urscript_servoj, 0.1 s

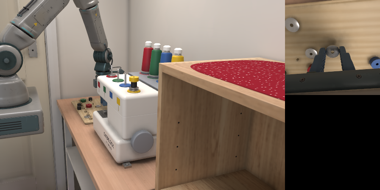R joints -12 39 14 118 -21 25 42, 465 173 746, 0 0 -100, 1 -100 0, 29. Torso joints 449. Camera 114 -1116 1160, 38 88 -27, 92 -39 2
servoj([-0.2014, 0.6821, 0.2444, 2.0627, -0.3751, 0.4348, 0.7275])
rq_move(188)
set_torso([0.449])

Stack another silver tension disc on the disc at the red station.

servoj([-0.1016, 0.5569, 0.3073, 2.1015, -0.3261, 0.5257, 0.6414])
rq_move(252)
